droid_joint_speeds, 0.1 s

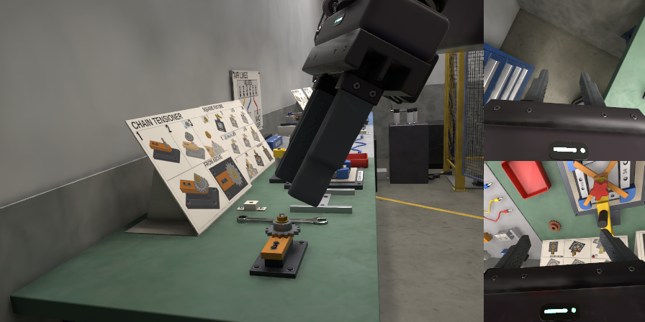R joints 74 143 -90 121 -64 -16 104, 123 -643 259, 5 -42 -91, 59 74 -31, 107. L joints -5 126 -23 137 -24 -13 -48, 412 350 253, 50 0 -87, 0 -100 0, 48. Torso joints 879. Base. Camera 468 627 319, -5 -98 -18, -99 7 -8

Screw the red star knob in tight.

[-0.04, 0.13, 0.07, 0.15, 0.07, -0.15, -0.11, 0.00, 0.00, 0.00, -0.01, 0.00, 0.00, 0.00, -0.01, 0.56, 0.000, 0.000, 0.000, 0.00]
